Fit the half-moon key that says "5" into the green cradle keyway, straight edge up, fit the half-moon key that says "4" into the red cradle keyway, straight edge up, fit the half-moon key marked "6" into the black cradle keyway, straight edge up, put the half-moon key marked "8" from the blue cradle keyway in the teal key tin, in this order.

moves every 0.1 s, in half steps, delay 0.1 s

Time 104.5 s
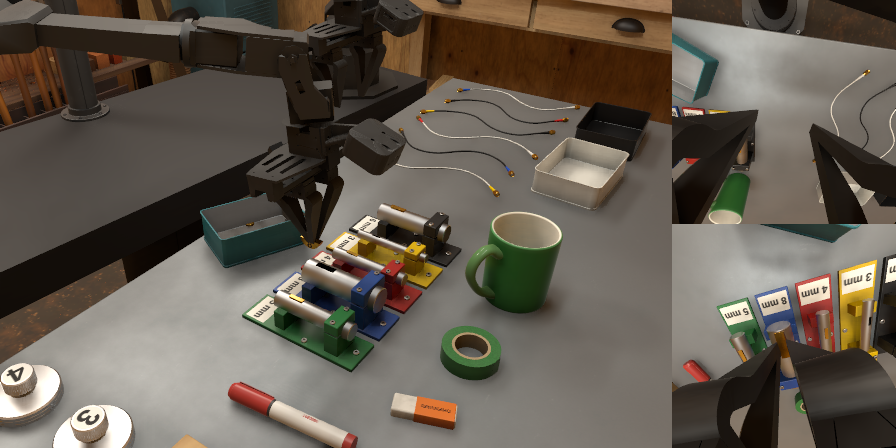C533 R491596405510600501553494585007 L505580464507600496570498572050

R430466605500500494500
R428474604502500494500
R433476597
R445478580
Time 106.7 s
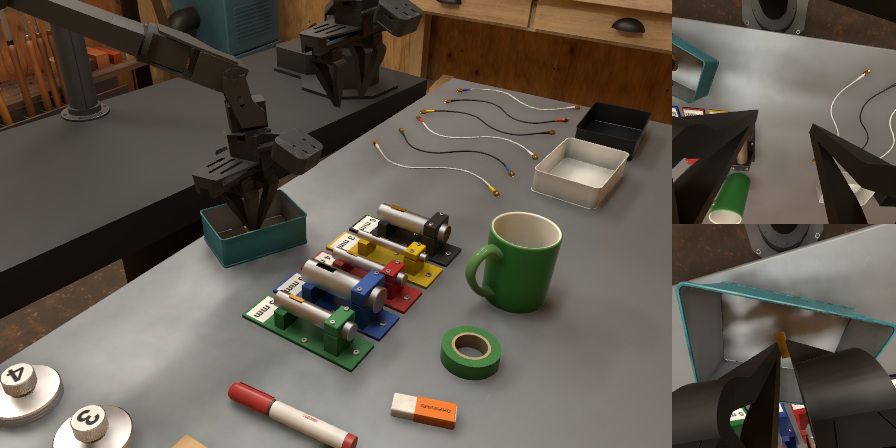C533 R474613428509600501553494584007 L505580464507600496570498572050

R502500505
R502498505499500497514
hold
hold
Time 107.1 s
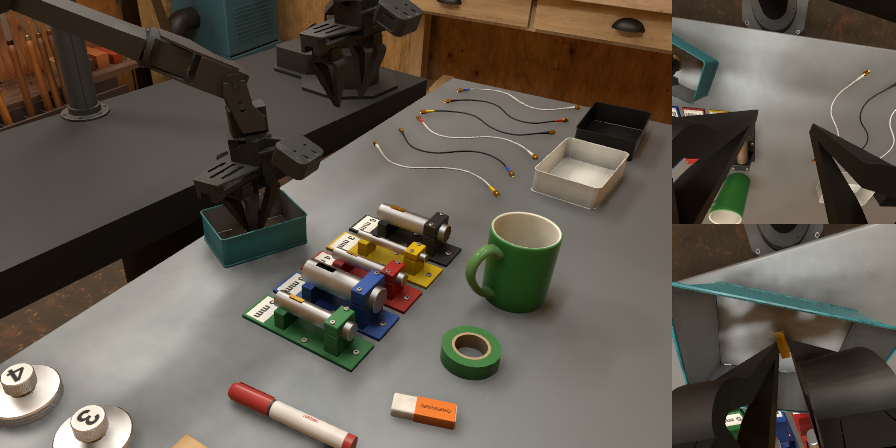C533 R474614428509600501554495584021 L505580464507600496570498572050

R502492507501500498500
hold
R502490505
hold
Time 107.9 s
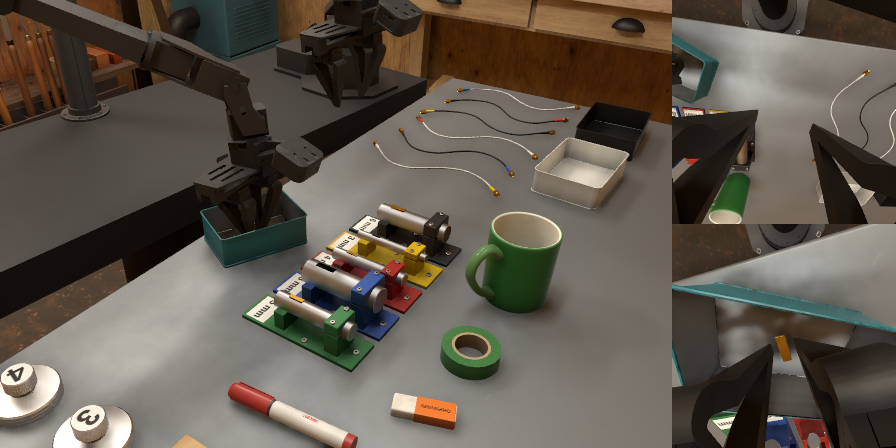C533 R473614428508600501554495584021 L505580464507600496570498572050

R513428511504498489500
R516404510
R513378505
R508366494503500486508
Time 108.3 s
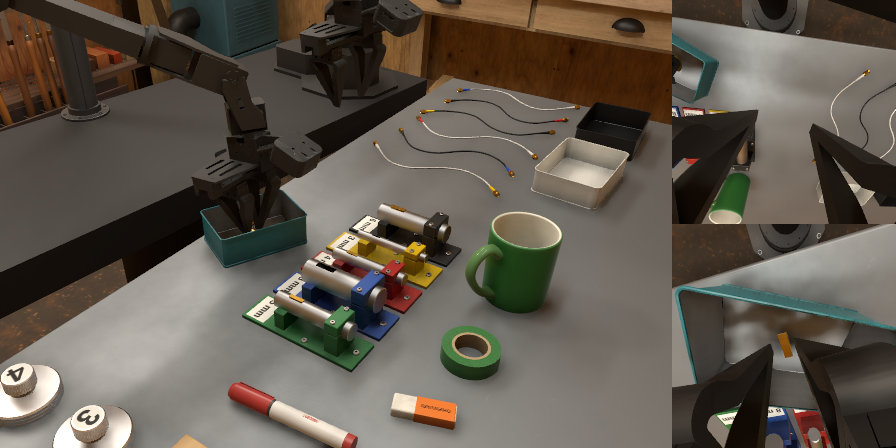C533 R473610428508600501554495584021 L505580464507600496570498572050

R493364478504506482500
R478368461503512478526
R460378438504516476500
R447392420503520473513
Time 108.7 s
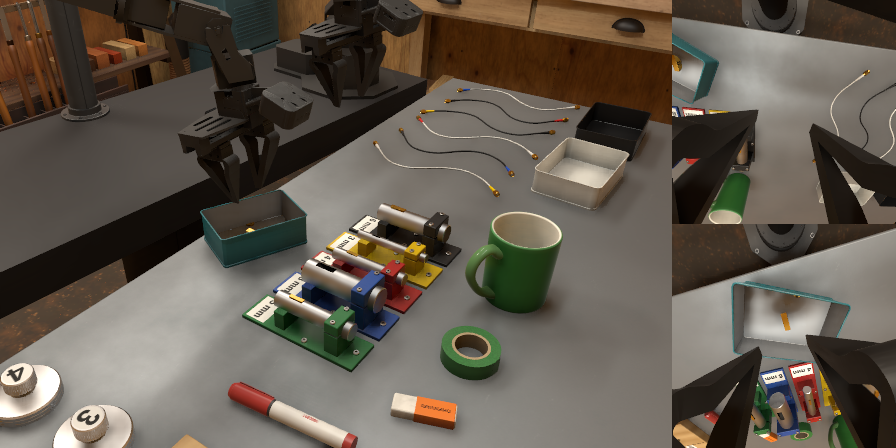C533 R470593425514599502555491583047 L505580464507600496570498572050

R441402414503518472500
R438412415505518472500
R448428429504514476500
R460444444505510480500
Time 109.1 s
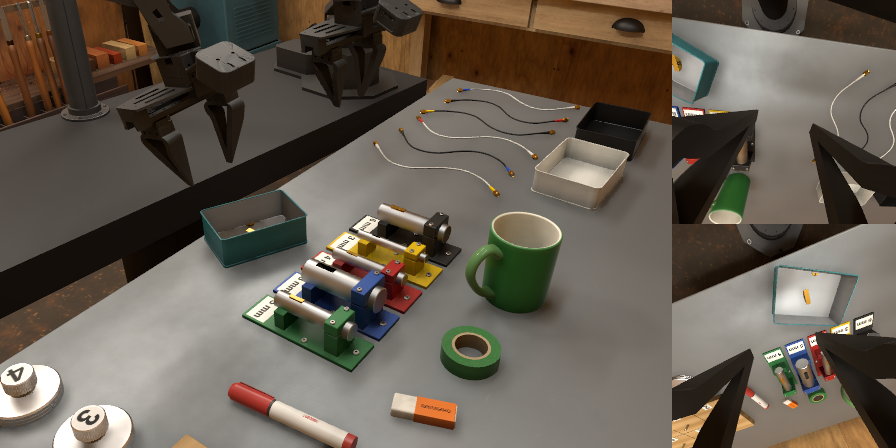C533 R461581413525597502561483577060 L505580464507600496570498572050

R476460466503506486500
hold
hold
hold
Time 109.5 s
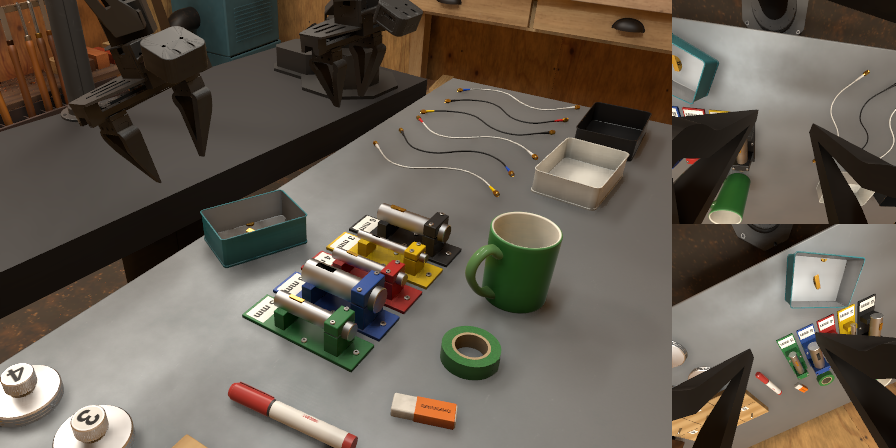C533 R457578407530595502563479574060 L505580464507600496570498572050

hold
hold
hold
hold
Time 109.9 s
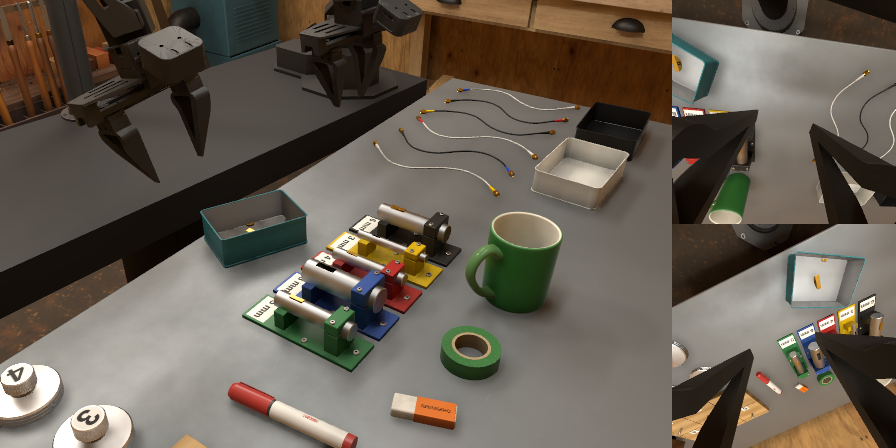C533 R457578407530595502563479574060 L505580464507600496570498572050

hold
hold
hold
hold
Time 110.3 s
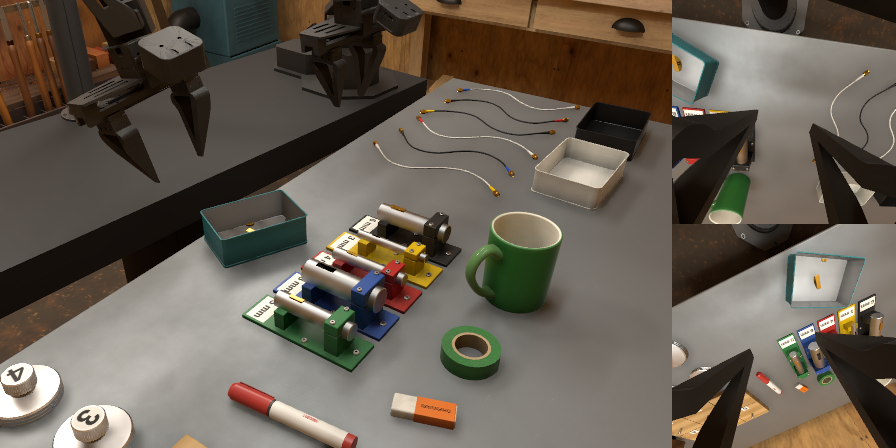C533 R457578407530595502563479574060 L505580464507600496570498572050

done
